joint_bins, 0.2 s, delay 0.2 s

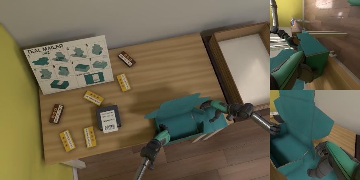R joints 73 24 -71 73 83 -49 16, 593 36 855, -25 40 -89, 86 52 -1, 63, tips 15 8 125, 21 87 125, 4 85 125, -13 86 122, -27 88 109. L joints 30 82 -42 113 87 -26 -80, 516 305 843, 69 17 -71, -11 99 13, 3, tips 15 -39 122, 19 -58 125, 4 -56 123, -12 -54 120, -27 -55 109. Torso joints 226. Base. Camera 252 442 2121, 37 -2 -93, -5 -100 0

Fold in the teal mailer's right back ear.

128 128 128 129 127 128 129 163 128 128 128 128 127 128 128 128 128 128 128 128 128 128 128 128 128 128 128 128 128 128 0 128 128 128 128 128 128 128 128 128 128 128 128 128 128 128 128 128 128 128
